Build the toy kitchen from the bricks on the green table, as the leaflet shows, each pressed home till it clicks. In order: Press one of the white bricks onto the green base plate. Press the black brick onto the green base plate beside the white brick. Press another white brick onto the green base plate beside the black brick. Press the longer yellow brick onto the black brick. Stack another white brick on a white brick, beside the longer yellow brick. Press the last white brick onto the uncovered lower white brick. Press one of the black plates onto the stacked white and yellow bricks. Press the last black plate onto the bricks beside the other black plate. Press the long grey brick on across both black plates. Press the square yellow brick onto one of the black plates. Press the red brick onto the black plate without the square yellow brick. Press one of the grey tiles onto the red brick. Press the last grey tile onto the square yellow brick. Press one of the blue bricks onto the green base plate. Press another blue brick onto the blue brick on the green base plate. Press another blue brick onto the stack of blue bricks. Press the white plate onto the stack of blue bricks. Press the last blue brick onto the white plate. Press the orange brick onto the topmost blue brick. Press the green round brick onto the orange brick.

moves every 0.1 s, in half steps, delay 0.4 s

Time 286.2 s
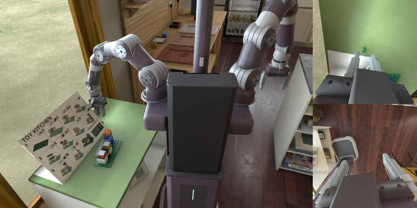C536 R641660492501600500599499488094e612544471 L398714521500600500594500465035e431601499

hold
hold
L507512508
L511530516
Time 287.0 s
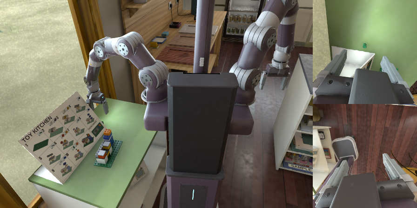C536 R641660492500600500599500488094e612544471 L398711521500600499593500464094e433598498

L495520486502500501476
hold
L501498498500500500500
hold
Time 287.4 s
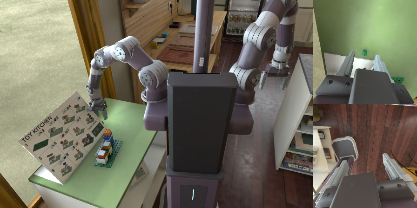C536 R641660492501600500599499488094e612544471 L398724520500600500593500464051e430609498

hold
hold
L508478503
L512454507
L508432509
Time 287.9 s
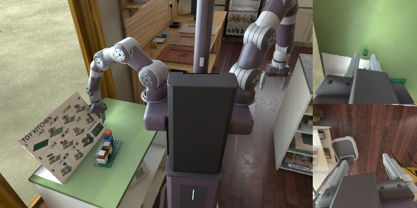C536 R641660492501600500599500488094e612544471 L397725519500600500593500464030e430610498

L504424505498500499540
L495440496500500500540
L490464487500500500540
L491484488501500498531
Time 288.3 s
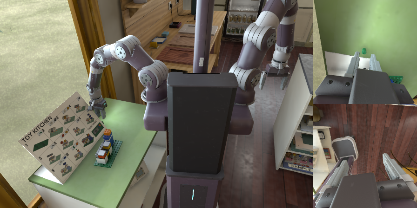C536 R641660492501600500599499488094e612544471 L399716521500600500593500464030e432602498

hold
L501498498
hold
hold
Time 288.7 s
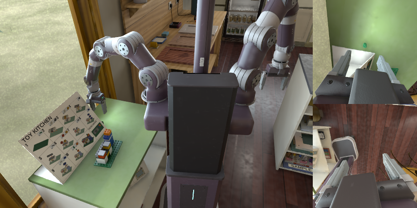C536 R641660492501600500599499488094e612544471 L397708520500600501593500464094e432595496

hold
L507512508497500500500
L511528516
L506554509
L500574500500500500460
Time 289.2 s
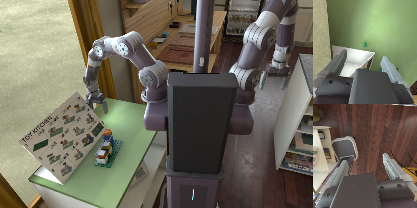C536 R641660492501600500599499488094e612544471 L397708520500600501593500464094e432594496

L496566489502500501460
L492544484502500501460
L495520486502500501476
hold
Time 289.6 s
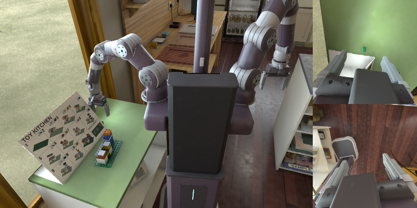C536 R641660492500600500599500488094e612544471 L399719522501600499593499464082e431605499

hold
hold
hold
hold
